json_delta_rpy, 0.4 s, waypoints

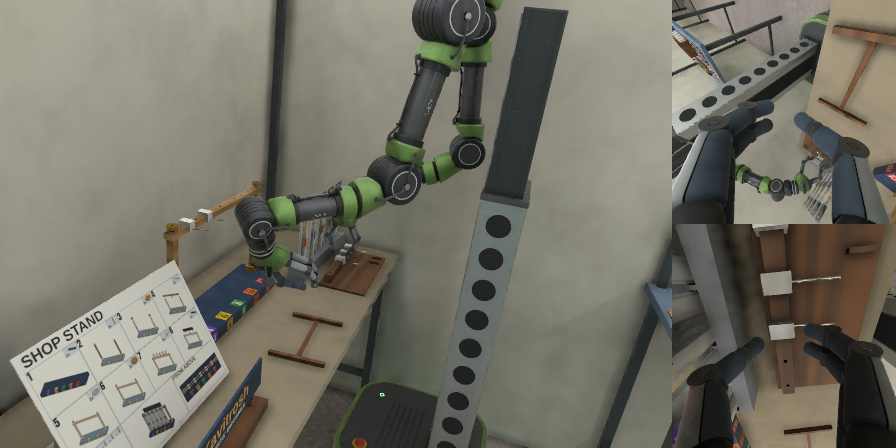R 378 -141 80, -3 0 -100, -100 -7 3, 43, tips 0 -30 145, 12 30 146, -12 29 147. L 281 404 218, -61 -51 -61, 74 -9 -66, 22, tips 0 20 145, 12 -19 147, -12 -19 146. Base. Camera -125 1424 794, 30 -88 -36, -93 -36 10

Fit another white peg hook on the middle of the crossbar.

{"right": {"position": {"x": 1.6, "y": -0.3, "z": -35.2}, "rotation": {"roll": -0.5, "pitch": -0.2, "yaw": 0.0}, "thumb": {"thumb_x": 0.0, "thumb_y": -0.1, "thumb_z": 0.0}, "index": {"index_x": 0.0, "index_y": 0.1, "index_z": -0.1}, "middle": {"middle_x": 0.0, "middle_y": 0.1, "middle_z": -0.1}}, "left": {"position": {"x": -1.8, "y": 0.2, "z": -1.8}, "rotation": {"roll": 0.2, "pitch": 0.0, "yaw": -0.1}, "grip": 0.17, "thumb": {"thumb_x": 0.0, "thumb_y": 0.3, "thumb_z": 0.1}, "index": {"index_x": 0.0, "index_y": 0.1, "index_z": 0.0}, "middle": {"middle_x": 0.0, "middle_y": -0.1, "middle_z": -0.1}}, "base": {"forward": 0.0, "left": 0.1, "turn_left": 0.0}}
